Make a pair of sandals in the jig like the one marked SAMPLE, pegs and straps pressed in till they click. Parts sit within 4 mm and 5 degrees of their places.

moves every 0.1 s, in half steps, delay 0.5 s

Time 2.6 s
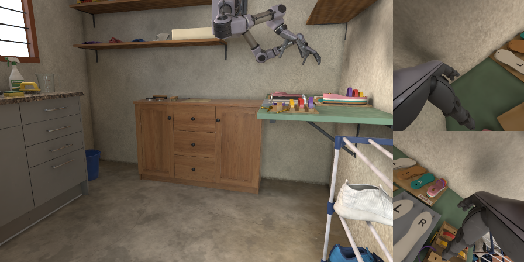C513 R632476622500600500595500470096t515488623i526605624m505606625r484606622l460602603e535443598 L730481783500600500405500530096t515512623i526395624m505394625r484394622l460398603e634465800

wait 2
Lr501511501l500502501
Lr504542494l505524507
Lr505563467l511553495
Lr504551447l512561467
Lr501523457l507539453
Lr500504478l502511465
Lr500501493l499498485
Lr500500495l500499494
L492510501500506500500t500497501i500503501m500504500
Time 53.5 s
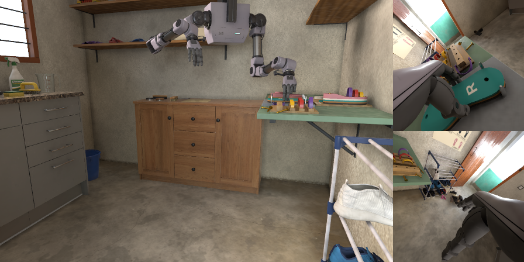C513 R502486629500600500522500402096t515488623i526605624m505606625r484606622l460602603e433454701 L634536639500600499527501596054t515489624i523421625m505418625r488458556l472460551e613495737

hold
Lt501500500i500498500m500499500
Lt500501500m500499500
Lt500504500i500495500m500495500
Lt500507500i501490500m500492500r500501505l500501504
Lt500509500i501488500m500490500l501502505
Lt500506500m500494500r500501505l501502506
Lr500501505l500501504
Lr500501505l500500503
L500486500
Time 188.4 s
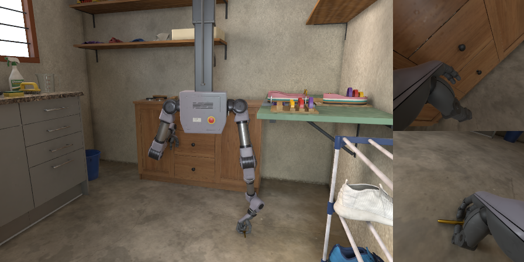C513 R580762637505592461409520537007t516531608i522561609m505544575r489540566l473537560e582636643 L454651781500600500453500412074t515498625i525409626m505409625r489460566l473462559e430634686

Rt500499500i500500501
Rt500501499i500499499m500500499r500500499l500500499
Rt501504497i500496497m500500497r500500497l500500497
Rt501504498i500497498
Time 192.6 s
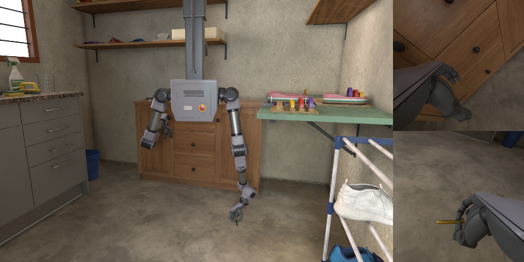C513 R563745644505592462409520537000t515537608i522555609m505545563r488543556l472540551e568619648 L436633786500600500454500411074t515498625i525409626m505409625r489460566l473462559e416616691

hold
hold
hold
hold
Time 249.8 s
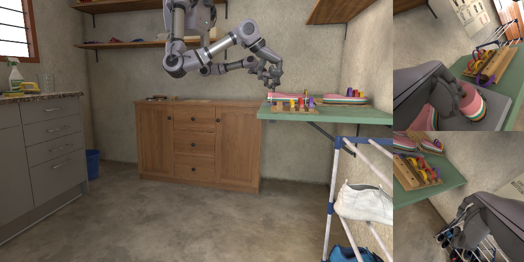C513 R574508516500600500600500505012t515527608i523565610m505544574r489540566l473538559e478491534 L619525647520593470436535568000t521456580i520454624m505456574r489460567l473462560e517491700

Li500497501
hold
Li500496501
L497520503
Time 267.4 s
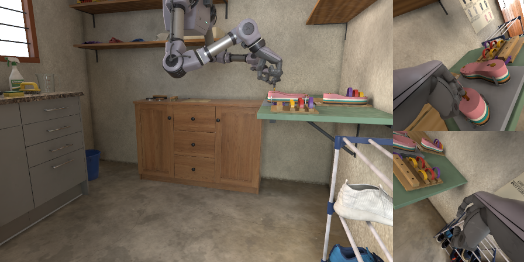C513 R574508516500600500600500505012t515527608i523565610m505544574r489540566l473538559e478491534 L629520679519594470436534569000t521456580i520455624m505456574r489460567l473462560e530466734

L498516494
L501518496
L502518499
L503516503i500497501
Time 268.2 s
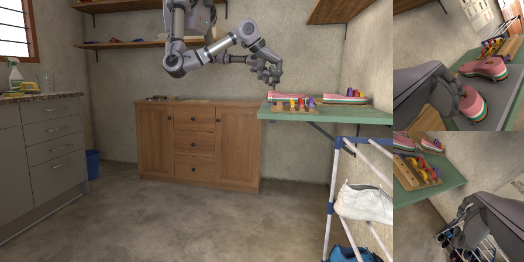C513 R574508516500600500600500505012t515527608i523565610m505544574r489540566l473538559e478491534 L628523679519594471436535569000t521456580i520454624m505456574r489460567l473462560e529468733

Li500495502
L498510501
L496516501
L495518504
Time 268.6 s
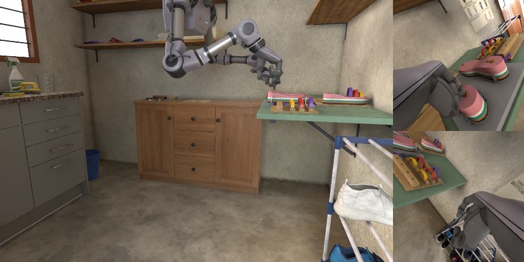C513 R574508516500600500600500505012t515527608i523565610m505544574r489540566l473538559e478491534 L629524679519594470436534569000t521456580i520454624m505456574r489460567l473462560e530469732

L495518504
L494518502
L496520501
L496522501i500499500
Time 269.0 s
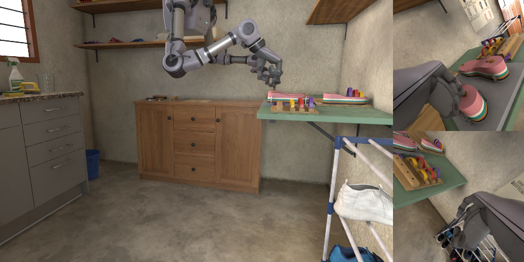C513 R574508516500600500600500505012t515527608i523565610m505544574r489540566l473538559e478491534 L629524679519594470436534569000t521456580i520453624m505456574r489460567l473462560e529469732

hold
hold
Li500499500
L496520501
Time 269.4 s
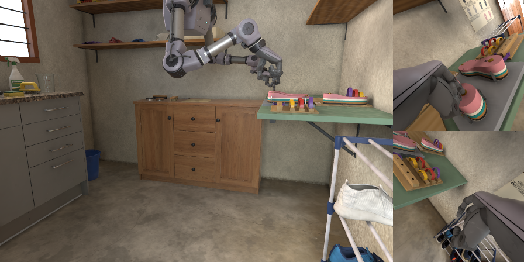C513 R574508516500600500600500505012t515527608i523565610m505544574r489540566l473538559e478491534 L628524680519594470436535569000t521456580i521451625m505456574r489460567l473462560e529469732

Li500498500
hold
L494522502
hold
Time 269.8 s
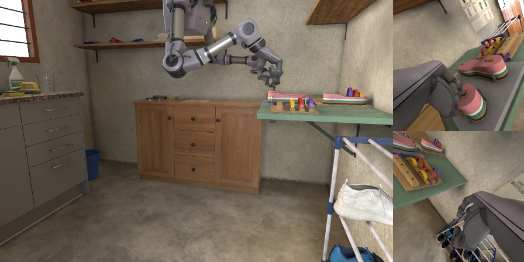C513 R574508516500600500600500505012t515527608i523565610m505544574r489540566l473538559e478491534 L629525680519593470436535569000t521456580i520452625m505456574r489460567l473462560e529469732

Li500496501
L494522502
Li500495501
hold
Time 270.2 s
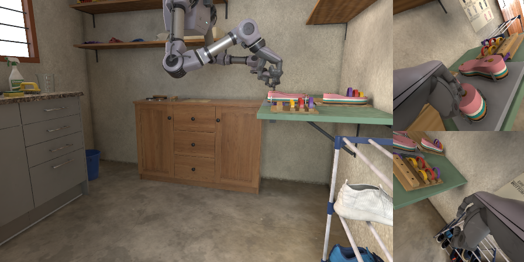C513 R574508516500600500600500505012t515527608i523565610m505544574r489540566l473538559e478491534 L629525680519593470436535569000t521456580i520453624m505456574r489460567l473462560e529469732

Li501494501
Li501493501
hold
L496518499i501493502
L499500498i501493502
L501480497i501492502
L503464497
L504460499i500499500
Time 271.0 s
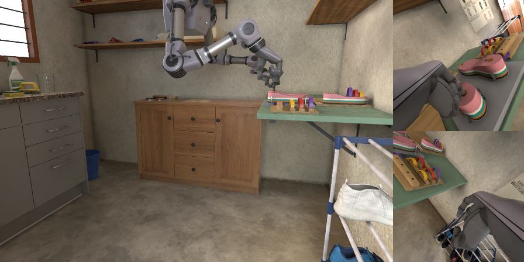C513 R574508516500600500600500505012t515527608i523565610m505544574r489540566l473538559e478491534 L629525680519593470436535569000t521456580i520452625m505456574r489460567l473462560e529469732

L502476499i500503499
Li500503499
hold
hold
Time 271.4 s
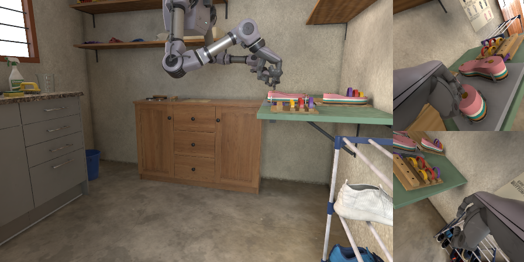C513 R574508516500600500600500505012t515527608i523565610m505544574r489540566l473538559e478491534 L628522679518594471436534569000t521456580i521449626m505456574r489460567l473462560e529468733

hold
hold
Lt500499502i500495502
Lt500501516i502481505
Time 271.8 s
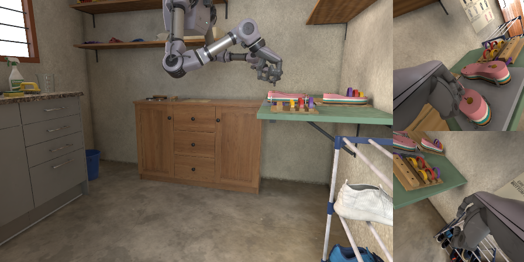C513 R574508516500600500600500505012t515527608i523565610m505544574r489540566l473538559e478491534 L629518679519594471436534569000t521456580i520454624m505456574r489460567l473462560e530465736

Lt497517537i503461505
Lt495545541i505451500
Lt495551527i504460496
hold
Lt499519498i501489497
Lt500508498
hold
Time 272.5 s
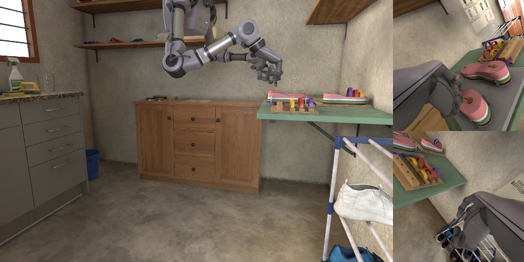C513 R574508516500600500600500505012t515527608i523565610m505544574r489540566l473538559e478491534 L629518679519594471436534569006t519463607i523427630m505456574r489460567l473462560e530465736

hold
L499500485504508501500t500495501i500504501
L501500470509516503500t500491501i499507501
L501500453514522504500t500489501i499510501
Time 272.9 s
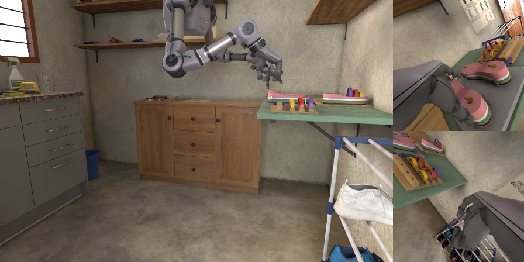C513 R574508516500600500600500505012t515527608i523565610m505544574r489540566l473538559e478491534 L629518679519594471436534569066t515508624i526397625m505456574r489460567l473462560e530465736

L501500447516528505500t500489500i499510500
L500498443516530505500t500495500i499510500
L502498442518530504500t500495500i500503500
L500500443519528506500t500496500i500504500
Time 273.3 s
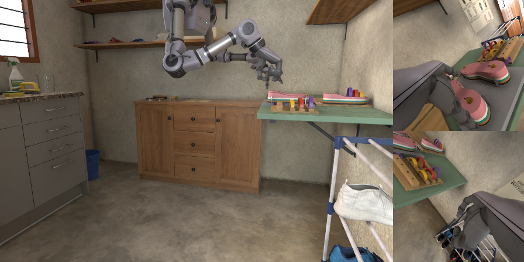C513 R574508516500600500600500505012t515527608i523565610m505544574r489540566l473538559e478491534 L629518679518594472437533571070t515511623i526396625m505456574r489460567l473462560e530466735

L500500443517528507500t500489500i500506500m500500499r500500499l500500499
L500498443517530507500t500498500i500499500m500501500
L501500445516528505500t500499500i500500499
L499516460514520504500t500503500i500499500m500500501
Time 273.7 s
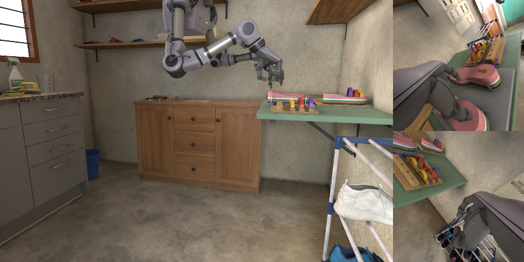C513 R574508516500600500600500505012t515527608i523565610m505544574r489540566l473538559e478491534 L629518668510597480452522585050t515498624i524410626m505456574r489460567l473462560e536477721

L496528476509512503500
L498520488503506501500
L501506497500502500500
hold
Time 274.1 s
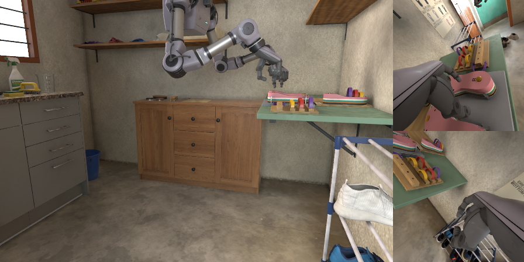C513 R574508516500600500600500505012t515527608i523565610m505544574r489540566l473538559e478491534 L628518656503600492471508595040t515491624i524414626m505456574r489460566l473462559e545485701

hold
B500500499
B500500491
B500500476
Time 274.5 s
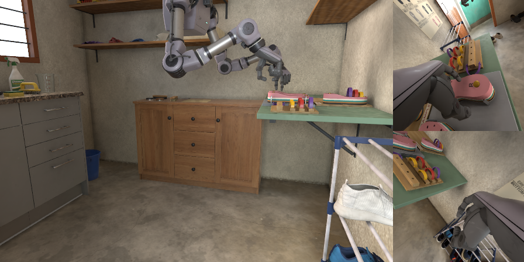C513 R574508516500600500600500505012t515527608i523565610m505544574r489540566l473538559e478491534 L628522650500600498482502598043t515493624i524413626m505456575r489460566l473462559e549488688

B500500460
B500500447
B500500438
B500500434
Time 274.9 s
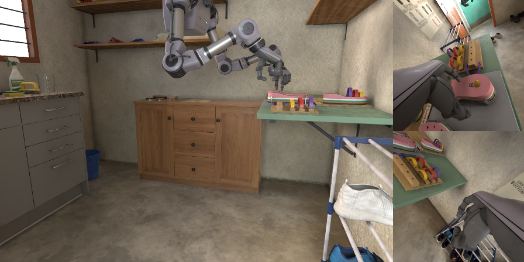C513 R573508516500600500600500505012t515527608i523565610m505544574r489540566l473538559e478491534 L628522649500600498482501598043t515493624i524413626m505456575r489460566l473462559e549488688

B500500436
B500500443
B500500454
B500500469
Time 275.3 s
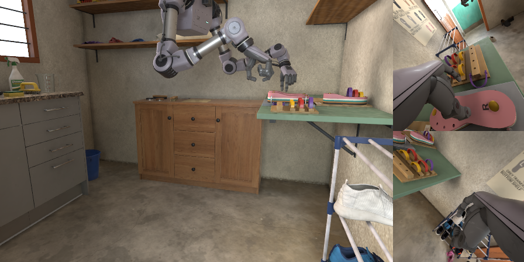C513 R559508506500600500600500491012t515527608i523565610m505544574r489540566l473538559e469491536 L631522631500600499495501600043t515493624i524413626m505456575r489460566l473462559e556488681

B500500486
hold
hold
hold
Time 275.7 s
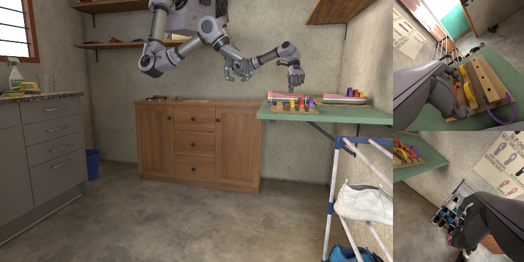C513 R536508495500600500596500473012t515527608i523565610m505544574r489540566l473538559e453491542 L630522604500600499514501599043t515493624i524413626m505456575r489460566l473462559e567488668

hold
L500526500
L500552500
L498558501
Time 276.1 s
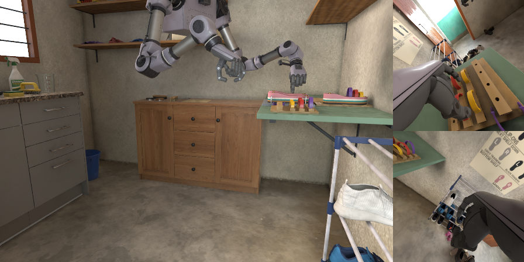C513 R531508493500600500595500469012t515527608i523565610m505544574r489540566l473538559e448491544 L630522599500600499518501598043t515493624i524413626m505456575r489460566l473462559e569488663

L498550501
L500540500
L500530500
L502516499
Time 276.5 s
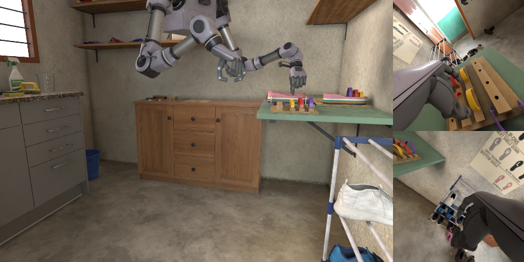C513 R532508493500600500595500469012t515527608i523565610m505544574r489540566l473538559e449491544 L630528599499600499518502598043t515493624i524413626m505456575r489460566l473462559e568488662

hold
hold
hold
Lt500499500
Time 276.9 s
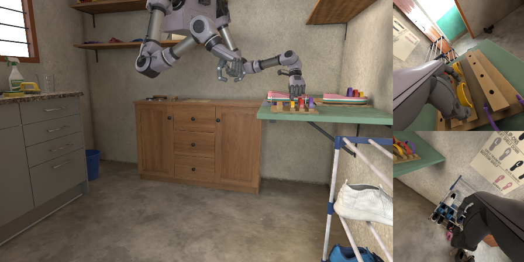C513 R532508493500600500595500469012t515527608i523565610m505544574r489540566l473538559e448491544 L630536599499600499518502598043t515493624i524413626m505456575r489460566l473462559e567489661

Lt500496500i500504500
Lt500492500i500507500
Lt500490500i499510500
Lt500490500i499511500
Lt500501500i500501500
Lt501496500i500505499m500500498r500499499l500500499
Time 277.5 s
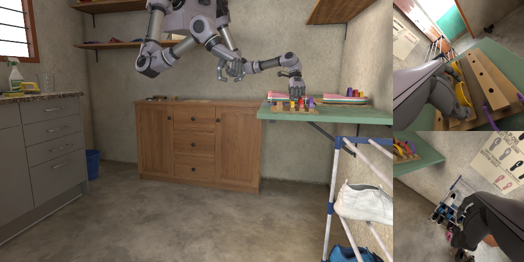C513 R532508493500600500595500469012t515527608i523565610m505544574r489540566l473538559e448491544 L630537599500600498518502598043t515493624i524414626m505456575r489460566l473462559e567489661

Lt501493499i499507498m500500497r500500497l500500497
Lm500500497
Lt501491499i499509499m500500497r500500497
Lt501490499m500500497r500500497l500500498
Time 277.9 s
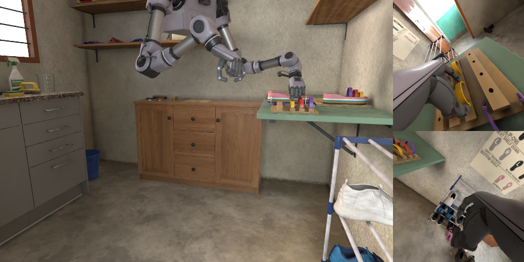C513 R532508493500600500595500469012t515527608i523565610m505544574r489540566l473538559e448491544 L630537599500600498518502598035t515488625i523420626m505456575r489460566l473462559e567489661

Lm500500497l500500498
Lm500500497r500500497l500500498
L500498500m500500497l500499498
L500484500t501491500m500500497r500499497l500499498
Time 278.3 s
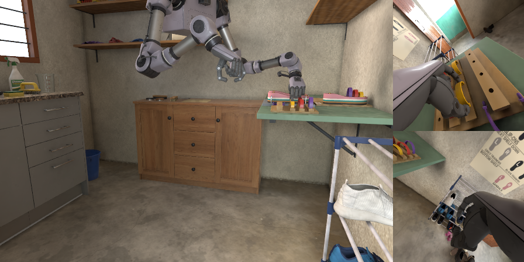C513 R532508493500600500595500469012t515527608i523565610m505544574r489540566l473538559e448491544 L630537599500600499518502598035t515488624i523420625m505456571r489460563l473462556e567489661

L500468500
L500460500m500500497r500499498l500499498
L500460500
L501458502
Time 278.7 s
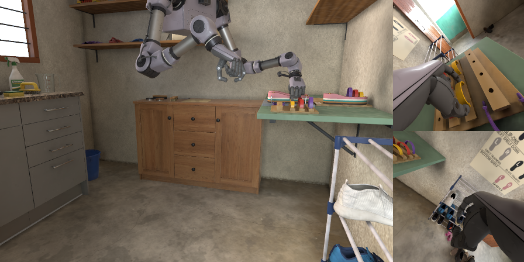C513 R532508493500600500595500469012t515527608i523565610m505544574r489540566l473538559e448491544 L630537599500600499518502598035t515488624i523420625m505456568r489460560l473462554e567489661

L505458509m500499499r500499499l500499499
L520466535
L536476564
L549486585
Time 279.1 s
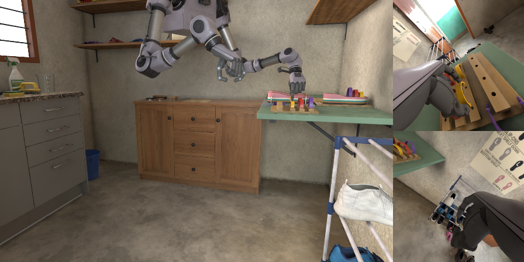C513 R532508493500600500595500469012t515527608i523565610m505544574r489540566l473538559e448491544 L630529599500600499518502598034t515488625i523420625m505456564r488459557l472461552e568489662

L554496594
L555500595
L555500595
L555500595
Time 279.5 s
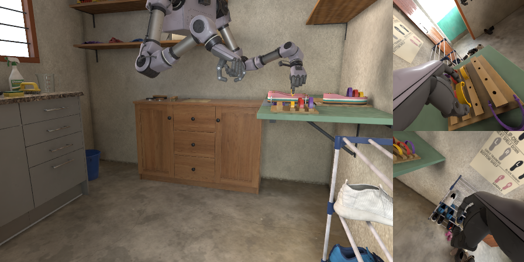C513 R531508493500600500595500469012t515527608i523565610m505544574r489540566l473538559e448491544 L634522606500600499518501598035t515488625i523420625m505455563r488458556l472460551e573485671

L554500594498500501500
L555500595
L555500595
L555500595
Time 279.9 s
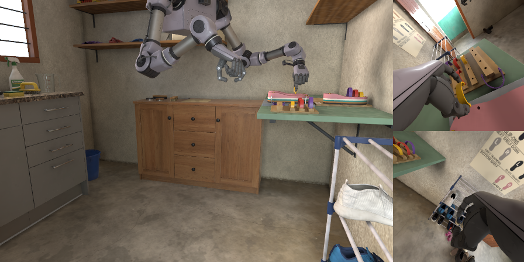C513 R532508493500600500595500469012t515527608i523565610m505544574r489540566l473538559e448491544 L644521624499600498518502598035t515488625i523420625m505455563r488458556l472460551e580477684

L553502590
L544508576
L529514549
L513512525
